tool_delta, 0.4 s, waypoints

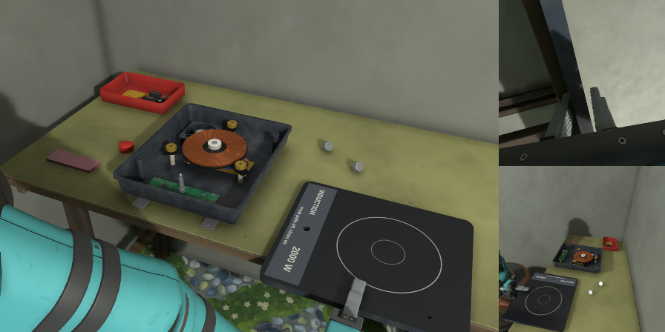R 188 635 508, 40 -12 91, -5 -99 -11, 25. Base. Camera 639, 1 59 80, 100 -1 0

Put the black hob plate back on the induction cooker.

R500506500498500500475 B500500500
